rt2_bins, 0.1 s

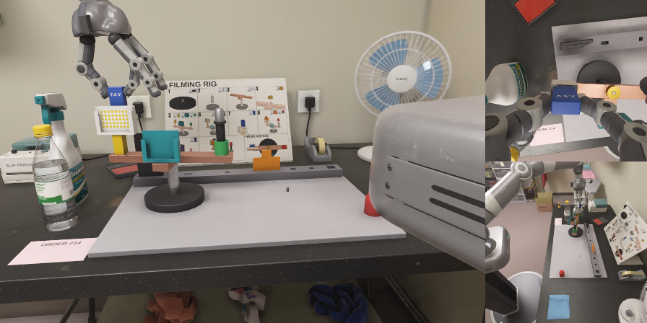R 759 308 276, 12 -11 -99, -49 -87 4, 28, tips 0 -28 176, 30 95 176, 0 24 177, -30 98 175. Camera -33 357 330, 87 -39 -30, -42 -91 -2

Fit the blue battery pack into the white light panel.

0 128 128 128 128 128 128 232 128 128 128 128 128 128 128 128 128 128 128 128
